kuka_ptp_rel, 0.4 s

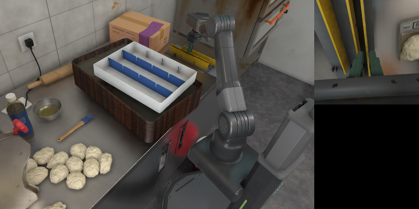R joints 25 59 44 7 69 -42, 688 -337 891, 17 4 -98, -25 97 0, 12. Torso joints 403. Base. Camera -266 757 1766, 53 -48 -69, -61 -79 8

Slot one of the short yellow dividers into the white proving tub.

PTP_REL {A1 0.10, A2 0.96, A3 0.70, A4 0.09, A5 -1.63, A6 -0.32}
